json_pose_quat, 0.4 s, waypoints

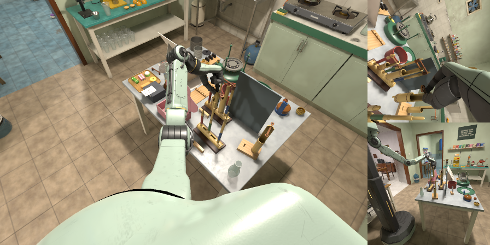R 477 -560 352, -51 -9 -85, -2 -99 12, 0, tips 20 46 148, 22 67 150, 8 54 76, -13 52 68. Base. Head -39 55. Camera 86 -46 974, 45 -36 -82, -63 -78 0
{"arm": {"position": [0.477, -0.560, 0.352], "rotation": [0.057, 0.962, -0.028, -0.266], "gripper": 0.000, "thumb": [0.020, 0.046, 0.148], "index": [0.022, 0.067, 0.150], "middle": [0.008, 0.054, 0.076], "ring": [-0.013, 0.052, 0.068]}, "base": [0.000, 0.000, 0.000], "head": [-0.680, 0.961]}

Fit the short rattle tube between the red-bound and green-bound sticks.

{"arm": {"position": [0.477, -0.517, 0.341], "rotation": [0.055, 0.962, -0.018, -0.266], "thumb": [0.023, 0.060, 0.144], "index": [0.024, 0.053, 0.145], "middle": [0.008, 0.053, 0.076]}}
